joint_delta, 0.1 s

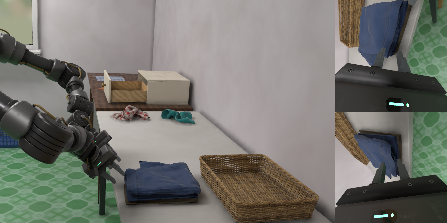R joints 61 31 -97 104 -19 -54 25, 571 -90 99, 66 27 -70, -72 0 -69, 32. L joints 66 22 -105 101 -23 -57 -143, 569 39 99, 67 -27 -69, -72 0 -69, 32. Torso joints 800. Base. Camera 458 -1363 666, 21 95 -24, 98 -20 6

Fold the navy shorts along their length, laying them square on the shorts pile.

R501497510499470501519500 L494499518498472497525500 B500500500
